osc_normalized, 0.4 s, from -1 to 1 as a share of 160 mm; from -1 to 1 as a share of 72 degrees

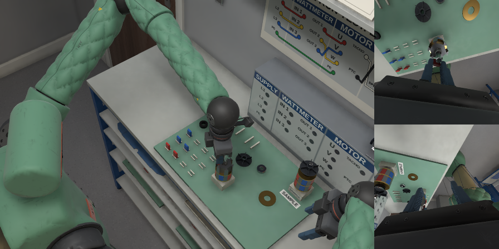R 618 -424 211, -27 37 -89, -81 -59 0, 68. L 562 -103 163, 0 0 -100, -41 -91 0, 18. Camera 94 -678 1246, 33 53 -78, 85 -53 0

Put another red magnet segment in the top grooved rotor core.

[0.003, 0.003, -0.001, 0.000, 0.000, 0.000, -0.24, -0.004, 0.008, -0.014, 0.003, -0.002, -0.004, 0.71]
